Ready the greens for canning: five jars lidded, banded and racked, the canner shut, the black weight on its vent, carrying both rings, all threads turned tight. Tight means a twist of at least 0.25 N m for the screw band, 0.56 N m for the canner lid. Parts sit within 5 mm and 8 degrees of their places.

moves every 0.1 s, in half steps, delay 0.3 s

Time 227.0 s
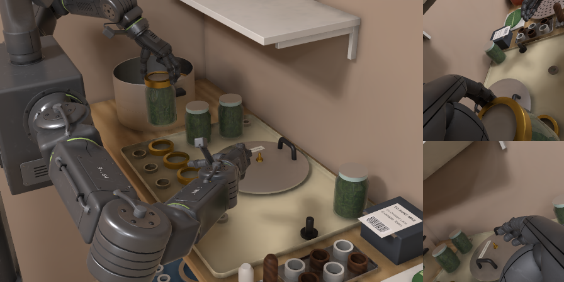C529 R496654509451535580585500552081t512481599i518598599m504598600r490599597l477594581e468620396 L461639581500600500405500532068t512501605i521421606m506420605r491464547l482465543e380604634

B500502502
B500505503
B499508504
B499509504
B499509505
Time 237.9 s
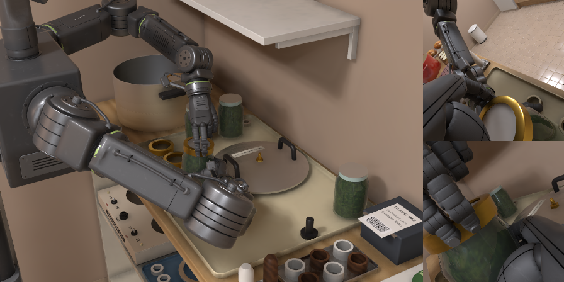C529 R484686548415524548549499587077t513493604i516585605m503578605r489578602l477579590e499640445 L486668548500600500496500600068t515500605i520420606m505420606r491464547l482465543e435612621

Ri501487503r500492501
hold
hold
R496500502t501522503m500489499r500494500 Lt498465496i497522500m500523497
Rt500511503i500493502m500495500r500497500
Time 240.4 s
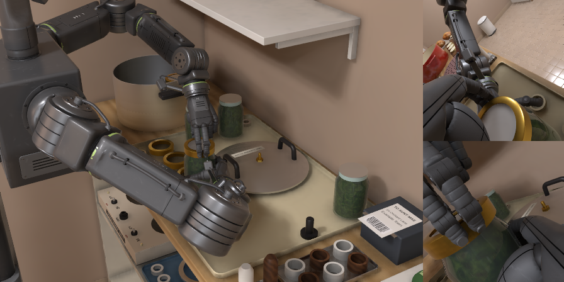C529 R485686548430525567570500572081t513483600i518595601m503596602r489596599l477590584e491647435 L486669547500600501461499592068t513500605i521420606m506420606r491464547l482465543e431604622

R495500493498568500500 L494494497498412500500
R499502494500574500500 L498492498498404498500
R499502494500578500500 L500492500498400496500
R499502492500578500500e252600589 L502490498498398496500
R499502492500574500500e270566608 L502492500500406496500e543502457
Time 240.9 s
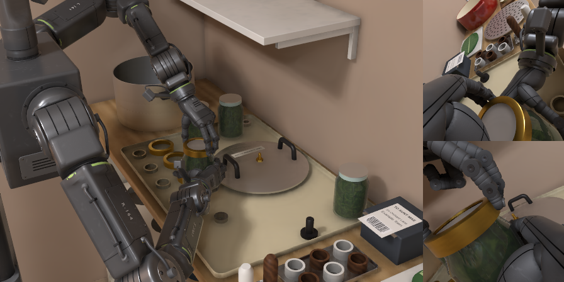C529 R484686549465526590593500537081t513483600i518595601m503596602r489596599l477590584e459675429 L485669547499600501416498553068t513500605i520420606m506420606r491464547l482465543e431596620

R498502496500564500500e297536617 L500494498500416498500e544492451
R500500502500546500500 L500494500500442498500
R501500510
R501498512500512500500 L498494500502486500500
R499498510
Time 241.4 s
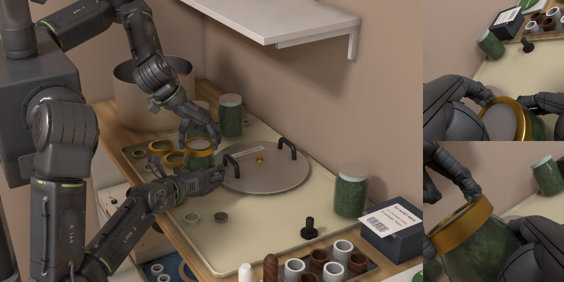C529 R486686548509526596600500491081t513483600i518595601m503596602r489596599l477590584e416688447 L486669547500600500400500495068t513500605i520420606m506420606r491464547l482465543e439598613

hold
L498494498500500500500
hold
hold
hold
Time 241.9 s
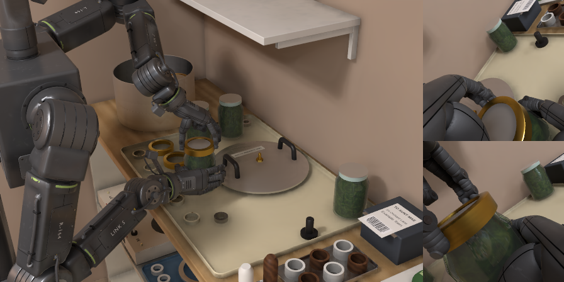C529 R486687550514526596599500486081t513483600i518595601m503596602r489596599l477590584e411689453 L486669547500600500401500489068t513500605i520420606m506420606r491464547l482465543e440598612

Rt500503501i500497501m500497501r500499501l499497502
Rt500506503i500495503m500495503r500496503l499495503
Rm500495503
Ri500501499m500495502r500495503l500495502
Rm500494501r500494501l500495502
Rt500499500r500493501l500499501
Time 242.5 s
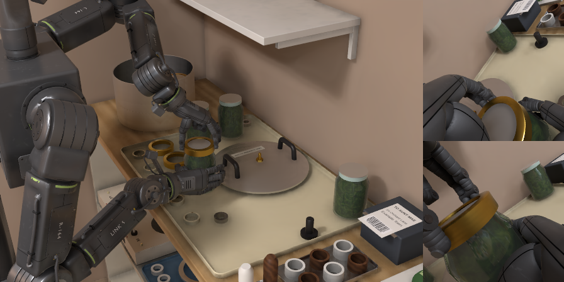C529 R486686550514526596599500486081t513486602i518593602m503593604r490594600l477585587e411689453 L486669547500600500401500489068t513500605i520420606m506420606r491464547l482465543e440598612

Rm500495500
Ri500502500m500495500r500495500
Ri500502499m500495500r500496500
Rt500501500m500495500r500496500
Rm500495500r500495500 Lt504463495m499520497
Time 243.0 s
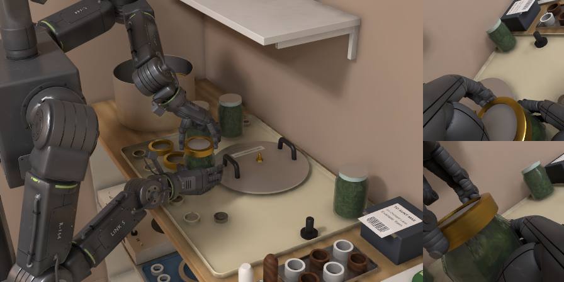C529 R486686550514526596599500486081t513486602i518595601m503585605r490586602l477581589e411689453 L486669547500600500401500489068t513500605i520421606m506420606r491464547l482465543e440598612

Rt500507502i500497501m500499500r500501500l500502499
Rt500520505i500491503m500497500r500501500
Rt501532506i500486505m500494500
Rt501534505i500486504m500489500r500495501l500499500 L496496500500502500500
R500500500500488502500t501529504m500486500r500492501l500496502 L494496499500518500500t502464496i498522500
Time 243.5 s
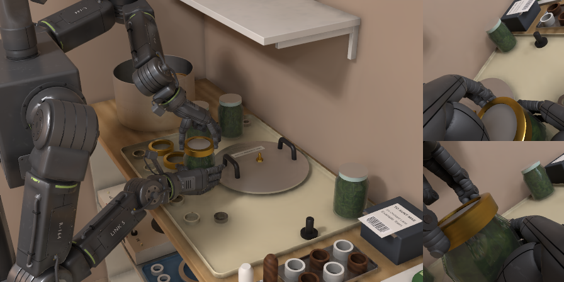C529 R486686550514526596599499486081t512486601i518595601m503582605r490583602l477582589e411689453 L486669547500600500401500489067t514500605i520420606m505420606r491464547l482465543e440598612

R500500500500472502500 L494496499500538500500
R500498500500452502500t501523501 L496496500500562500500e466494534
R500498498500440502500i500493502r500493501 L496496498500580500500
R500498496500432502500 L498498498500592500500t500464496m502520498e460482533
R500498496498428502500 L498498498498596500500
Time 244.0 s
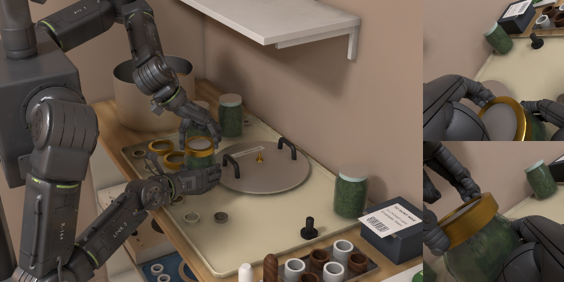C529 R485686550506525597600499494076t513497605i517586603m503583605r490584602l477583589e422689446 L486669547500600500400500500067t515500605i519420605m504420606r491464547l482465543e437598615

R500498496498428502500 L496496500498596498500t501462496i499519500e477464505
R501498494498430500500 L498496500496594498500
R505498493498434500500 L502494500496590496500
R509498491496440500500 L504494498496586496500i498516500m501516497
R511498491496440500500e650344556 L504496498495586495500
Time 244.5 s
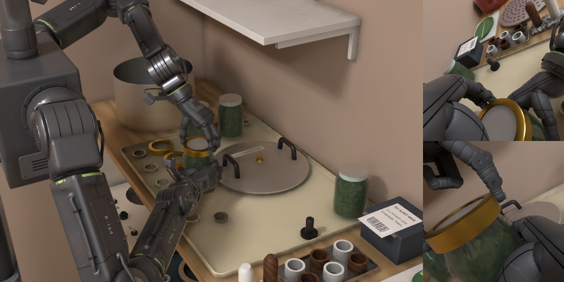C529 R483686551461524589591499541073t512499605i517587603m503582606r489583602l476582589e466671429 L485669547498600502420497560068t512502604i520423606m505422606r491464547l482465543e431592619

R509498493496436498500t499520501 L500496498494590497500
R503498492496432498500 L496496498494592499500
R501498494496434498500t497520501 L494496497496590500500
R499498494496440498500 L495496495496580502500e533556476
R498498496496450498500 L495496495498568502500
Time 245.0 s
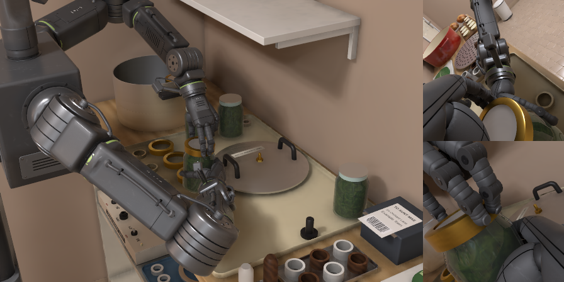C529 R484686549427523564566499575073t514499605i516587603m503582606r489583602l476582589e495643439 L487669548500600501468499595068t514502605i520422606m505422606r491464547l482465543e433606621

R498498498496462498500 L494496497500548500500t499462496i498519500m500518498
L496494498500530500500
hold
Ri501494502r500493501l500496502
R494500499 Lt497462495i498520500
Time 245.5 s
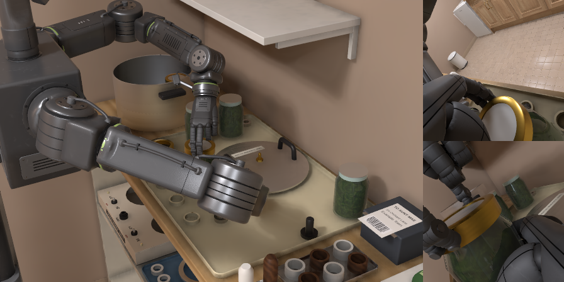C529 R484686547409524534535499594073t512499605i517586604m503582606r489583602l477582589e503636451 L487669547500600499516501599068t515501605i520421606m505420606r491464547l482465543e438614618

L496496500
Rt500516502i501494502m500490500r500495501l500497501
Rt500506501i500498501m500496500r500498500l500499500
Rt500501500i500501500m500501500r500501500l500501500
Rt500501500m500502500r500502500l500502499 Lm501520497
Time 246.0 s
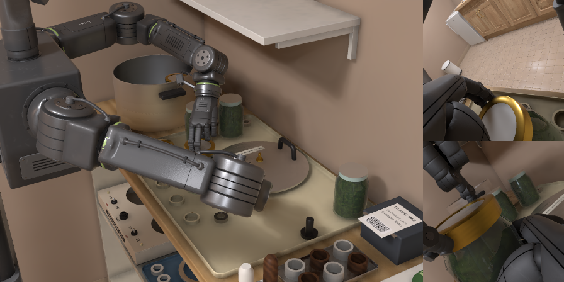C529 R484686547409525532533499594074t511498605i517587604m504582606r490583603l476582589e503635452 L487669547500600498520502598067t514500605i520420606m505420606r491464547l482465543e438614617

Rt500500501i500501500m500502500r500502500
R496498500t500499500i500502500m500502500r500503500l500503499
Rt500497500i500504500m500505500r500505499l499505497
Rt501490496i501507497m500510497r500510496l499511493
Rt501487494i501505497m500510496r500509496l500508494
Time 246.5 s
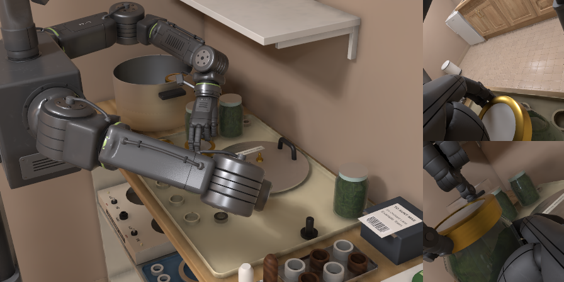C529 R484687547409525532533500594081t511494604i517591603m504585606r490586603l477583588e503635452 L487669547500600499520501598067t513500605i520420606m506420606r491464547l482465543e438614617

Rt501489494i501502498l500506496
Rt501496498i501501498r500502499
Rt501501501i502500498
Rt500502501
R500498498500502500500i501499497 L496494502502496500500
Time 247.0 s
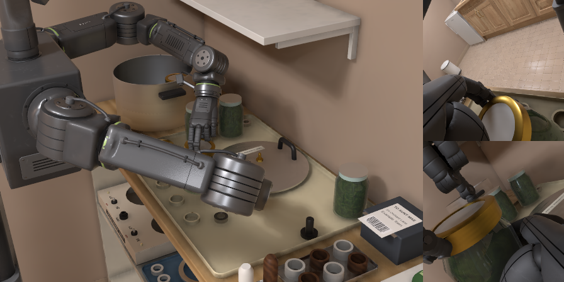C529 R484686547409525532533500595081t513481599i517597601m504596602r489596599l476594582e503635452 L486669547500600499520501598067t513500605i521420606m506420606r491464547l482465543e438614617

R504498496500506500500 L496494500502490500500
R504498496500522500500i500499500 L496494500500468500500
R502498496500542498500i499499502 L496494500500444498500t503463496e473472525
R498498496500558500500i499499503 L494494499500422498500
R495498495500568500500 L494494499500408498500e465432522
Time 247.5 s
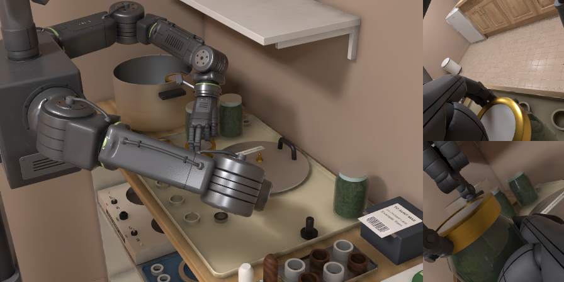C529 R485686547410525535536500593081t513483600i518596598m504596602r489596599l476594582e503635450 L487669547500600500514500599067t509500605i521421606m506420606r491464547l482465543e438614618

R493500495500568500500 L494494499498408500500e473416507
R493500495498562500500 L494492499498414500500t505463496i497520500
R493500495498556500500 L496492500498422500500
R492500497498554500500 L494494499500426500500e497422471
R492500497500554500500 L494494497500426500500e499476492
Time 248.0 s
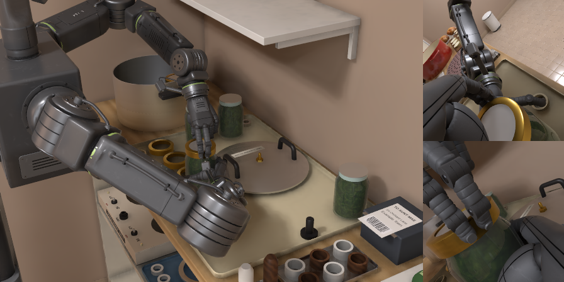C529 R485686548432525569572499570081t513483600i518595601m504596602r489596599l476594582e491647434 L486670547500600500457500590067t511500605i521421606m506420606r491464547l482465543e432600621

R495500495500558500500 L494494497498422500500
R496500496500566500500 L496492500498412498500
R499502494500572500500 L500492500498406498500
R501502492500570500500 L500492500498410496500
R501504494500560500500 L500492498498424496500
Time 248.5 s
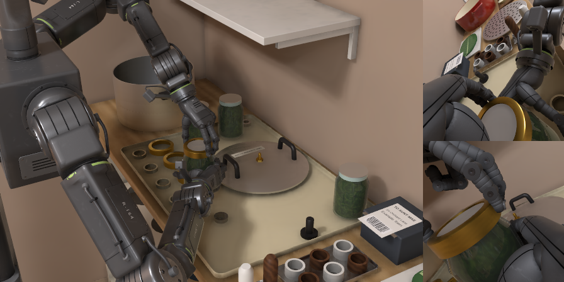C529 R484686549462525589592500540081t513483600i518595601m504596602r489596599l476594582e460674429 L486670547499600501417499556068t513500605i520421606m506420606r491464547l482465543e432594619

R502502502500540500500 L500494498500450498500
R501502510 L500494500
hold
R499500506500504500500
hold
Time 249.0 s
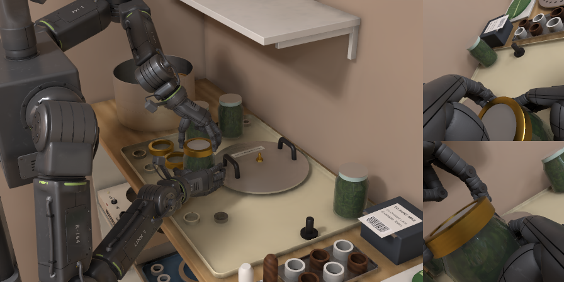C529 R485686549495526597600500505081t513483600i518595601m504596602r489596599l476594582e426688442 L486669547500600500401500512068t513500605i520421606m506420606r491464547l482465543e436598616

hold
hold
hold
hold
Rt500503502i500495503m500496502r500497502l500493505
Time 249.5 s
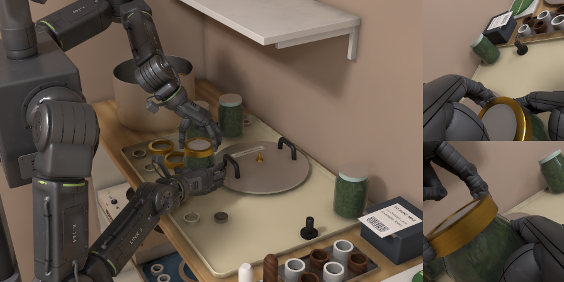C529 R486687550497526597600500503081t513483600i518595601m504596602r489596599l476594582e424688444 L486669547500600500401500511068t513500605i520421606m506420606r491464547l482465543e436598616

Rt500504503i500494503m500495503r500496503l500492505
R496498500i500493504r500495503
Rt500505503i500498501m500495502r500495502
Rt500502501m500495501r500494501
Rm500495500r500495500l500501500
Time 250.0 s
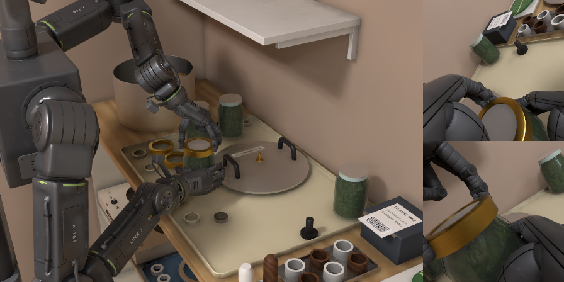C529 R486687550497526597600500503081t512486602i517592603m504592604r490592601l476586587e424688444 L486669547500600500401500511068t513501605i520421606m506420606r491464547l482465543e436598616

Rm500495500r500495500
Rm500495500r500495500
Rm500494500r500495500l501498501
Rm500495500r500495500l501497502
Rm500495500r500495500
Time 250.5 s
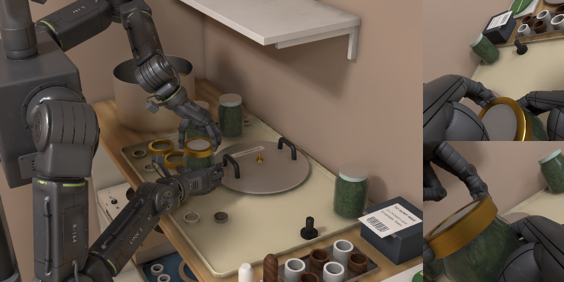C529 R486687550497526597600500503081t512486602i517593603m504584605r490584602l476587586e424688444 L486669547500600500401499511068t513501605i520421606m506420606r491464547l482465543e436598616

Rm500495501r500500501l500497502
Rt500511503i500492503m500498500r500498500l500496502 Lt503462496m500519497
Rt501523505i500487504m500496500r500497500
Rt501533504i500481505m500492499r500496500
Rt501531503m500490499r500494501
R496498500500496500500r500493501l500498501 L498496498500506498500
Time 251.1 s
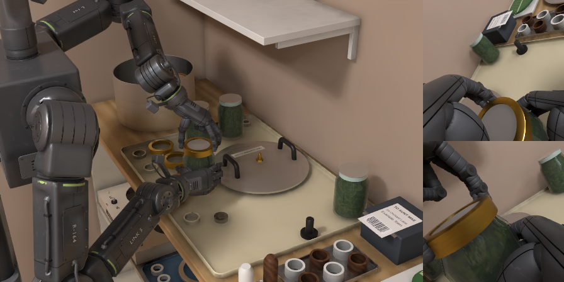C529 R486687550497526597600500503081t512489603i517592603m504580605r490581602l477581589e424688444 L486669547499600500401499511067t513501605i520421606m506420606r491464547l482465543e436598616

R498498502500482500500t500527502m500489499r500492501 L498496498500524498500
R498498500500470500500r500493500l500497501 L498496500500540498500e480494518
R500498500500464500500 L498496500498548498500
R500498498498468500500 L498496498498546498500
R498498498498478500500t499525502r501492501l500500501 L498494498498532498500t497462496
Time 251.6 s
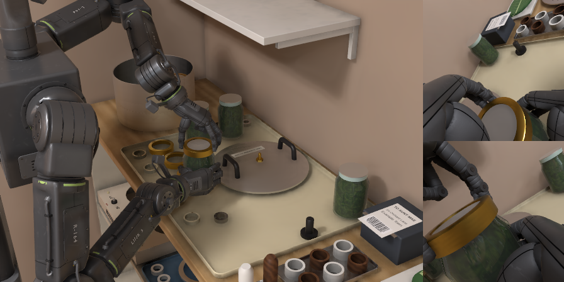C529 R485686550492525596600500508076t513495604i517588604m504579605r489581602l477580590e431687440 L486669547500600500402499518067t514501605i520421606m505421606r491464547l482465543e435598617

Lt493462496m502517498
Lt489462496
Lt486462495i502520500
hold
Rt498522502i501488503m500490500r500494500l500499501 Lt484462495m504516497
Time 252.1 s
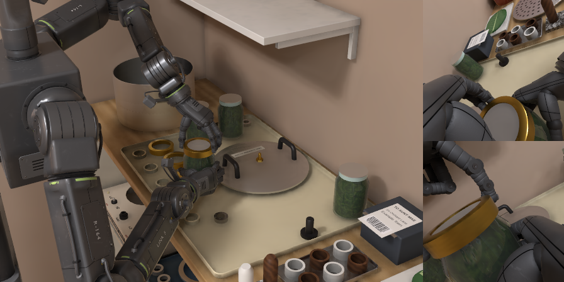C529 R485687549478526594597499523076t513495604i517587605m504579605r490581602l477580590e443683434 L486669547500600500408500538067t523501605i517421606m503422606r491464547l482465543e433597619

R496498502500498502500t499510502i500495502m500496500r500497500l500499500 Lt483462494
R496498502500502502500t500499500i500501500m500501500r500501500l500501500 Lt482462494i502520500m504517497
Rt500499500 Lt482461494
R494498503500500500500t500498500i500501500m500501500r500501500l500503499 Lt491461495i500517500
R494498501500500500500t500497499i500501499r500502500 Lt503461497i499514500
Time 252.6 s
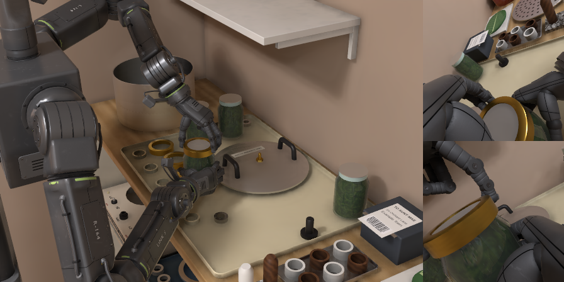C529 R485687549479526594597500522078t513494604i516589604m503580605r489581602l477579590e442683434 L486669547500600500408500538067t517501605i518422606m504422606r491464547l482465543e433597619

Rt500496499i500503499m500501501r500503500l500503498 Lt510461498i498513500
Rt500492496i501508495m500511498r500511498l500508495 Lt513460498i497513500
Rt500489494i502513490m500517494r500515495l500513492 Lt513460498m499517498
R499496490500496500500i502512489m500516493r500512495 L493488511500498498500
R508490471500492500500i502508491m500507496 L486480531500496500500t509461497i497516500m498519498e472486519
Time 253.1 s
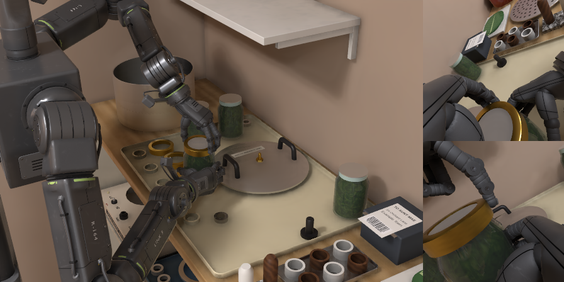C529 R485686549480526595598500521081t513491604i516592603m503585605r489585602l477582589e441684435 L486669547500600500408500540066t501502603i522425606m507421606r491464547l482465543e433597619

R515484443500492500500t500498499i501500500m500500499 L477470560500490500500t507462496i497518500m498520497e446476534
R519478424i500495505m500497501l499503498 L470460583500486500500e422470545
R530472435496502500500i499494506m500498501 L463448608500480500500e395470556
R542468467492510499500 L455438628500476500500e370472559
R550468504488518497500 L451434641500474500500e354480557
